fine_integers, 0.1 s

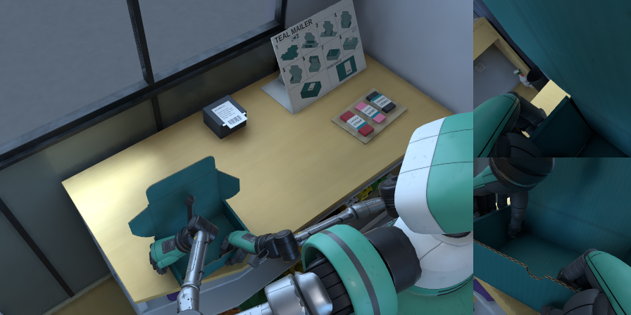R 339 307 27, 0 46 -89, 95 27 14, 0, tips 15 42 123, 20 55 125, 5 53 124, -11 51 120, -27 51 108. L 420 463 32, 12 3 -99, -22 -97 -5, 10, tips 16 -30 124, 21 -58 125, 4 -53 124, -12 -51 122, -28 -54 109. Base. Camera -179 516 1205, 56 -26 -78, -43 -90 0
33943,30662,2734,-16537,-22729,-5506,0,1454,4194,12280,1980,5496,12455,467,5290,12424,-1144,5149,11962,-2744,5093,10848,42034,46280,3205,-30765,3541,-1752,997,1562,-3037,12356,2064,-5814,12515,385,-5254,12425,-1241,-5134,12191,-2751,-5378,10946,0,0,0

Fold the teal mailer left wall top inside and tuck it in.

34022,30469,2244,-16575,-22732,-5432,0,982,6291,11274,1991,3492,11503,491,4472,12007,-1210,5014,11867,-2744,5086,10844,42099,46391,3202,-30749,3540,-1760,0,1715,-5153,11602,2003,-4418,11985,415,-4745,12146,-1240,-5122,12186,-2760,-5386,10946,-2,-7,-2
